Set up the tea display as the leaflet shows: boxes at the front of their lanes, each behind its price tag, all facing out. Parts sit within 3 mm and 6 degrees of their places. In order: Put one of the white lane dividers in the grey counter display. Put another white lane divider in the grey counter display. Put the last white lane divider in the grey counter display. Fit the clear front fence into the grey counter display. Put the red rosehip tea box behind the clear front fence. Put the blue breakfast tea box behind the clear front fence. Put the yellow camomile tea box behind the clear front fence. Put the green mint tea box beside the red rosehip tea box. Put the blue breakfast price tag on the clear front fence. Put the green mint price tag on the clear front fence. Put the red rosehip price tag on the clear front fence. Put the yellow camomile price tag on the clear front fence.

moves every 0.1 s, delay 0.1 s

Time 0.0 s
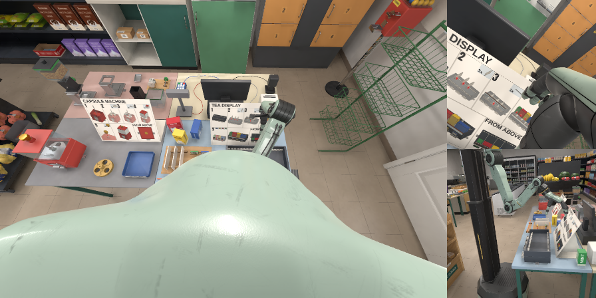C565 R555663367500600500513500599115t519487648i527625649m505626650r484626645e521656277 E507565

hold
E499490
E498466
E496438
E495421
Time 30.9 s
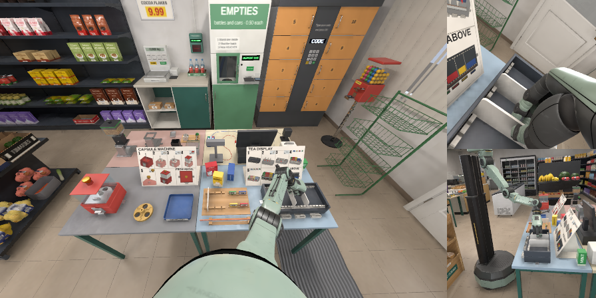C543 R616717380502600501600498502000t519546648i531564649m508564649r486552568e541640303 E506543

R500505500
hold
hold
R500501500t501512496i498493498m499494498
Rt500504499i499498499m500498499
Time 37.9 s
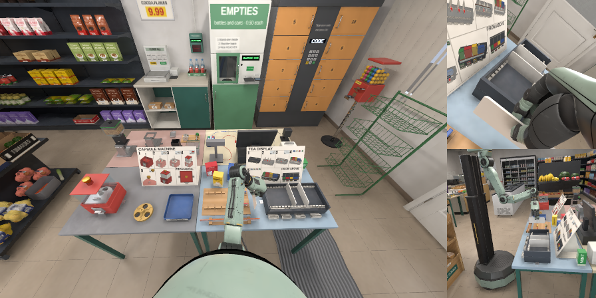C543 R554702371499600500600501507000t520545648i530564649m507562649r487551568e510661281 E506543

R559505512501499499500
R557507513
R554509513501499499500
R543511511
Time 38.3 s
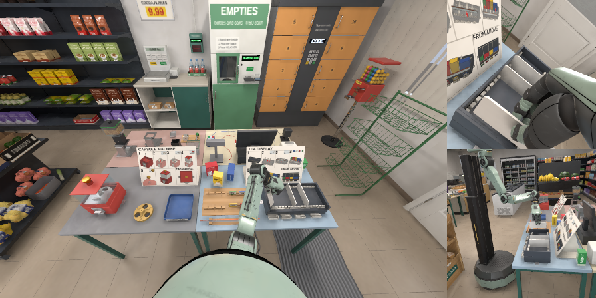C543 R580705375499600499600501508000t520545648i530564649m507562649r487551568e520656288 E506543

R528514507
R514514504
R504511502
R500506501t500516494r500501499
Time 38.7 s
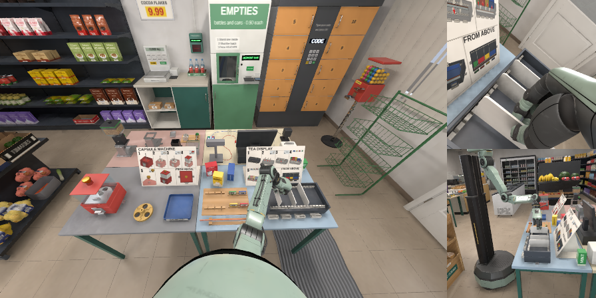C543 R591710378499600500600501509000t520545648i530564649m507562649r487551568e526652292 E506543

hold
hold
hold
R499503501499500497500
R499505502498501494500
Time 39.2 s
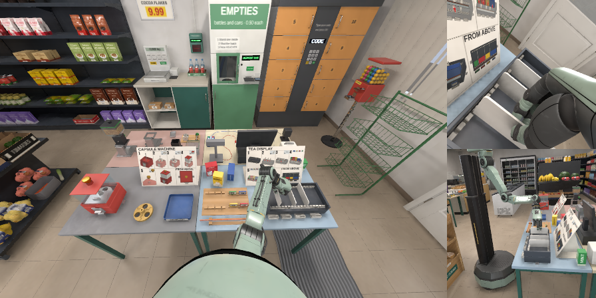C543 R591712378500600500600500509000t519546648i530564649m507563650r487552567e526652292 E506543

R500505502498501496500
R500505502
R500506501
R500507501
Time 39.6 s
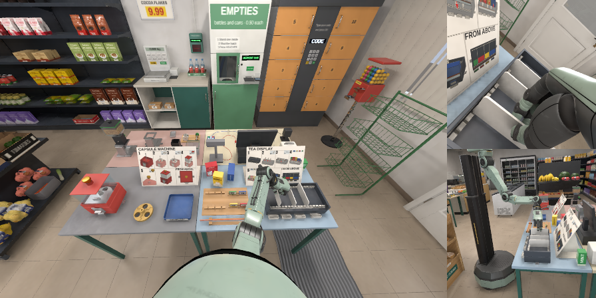C543 R591714379505600498600496508000t519546648i530564649m507563650r487552567e526652294 E506543

R500507501
R499507501
R499506500
R500504500
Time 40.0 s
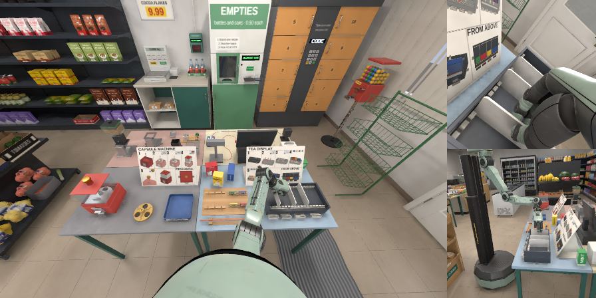C543 R591717379505600498600496508000t519546648i530564649m507563650r487552567e526651295 E506543

hold
R500501500
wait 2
Rt500508498i499496499m500495498
Rt501500500i500499500m500499500
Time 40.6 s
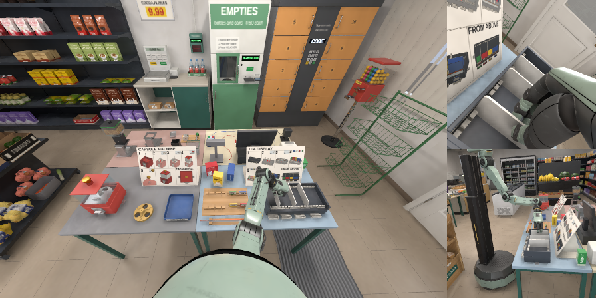C543 R591718379505600498600496508000t519546648i530564649m507563650r487552567e526651295 E506543

R500500500t500499500i500501500m500501500
hold
R500501500t500500499i500501499m500501499
Rt500499500i500502500m500501500
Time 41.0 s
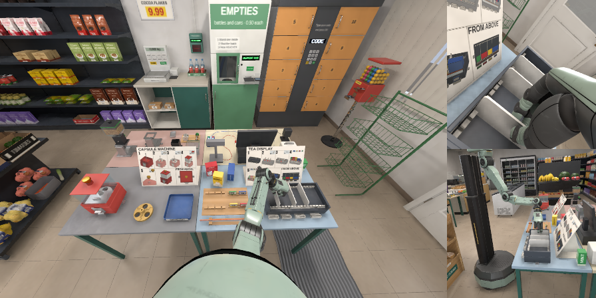C543 R591718379505600498600496508002t519543648i530565649m507564650r487552567e526651295 E506543

R500499500m500501500
R500496500t500496500i500505500m500505500r500500501
R499492500t500492500i500509500m500511500r500498506
R496485498500498500500t500492500i500509500m500512500r500496508
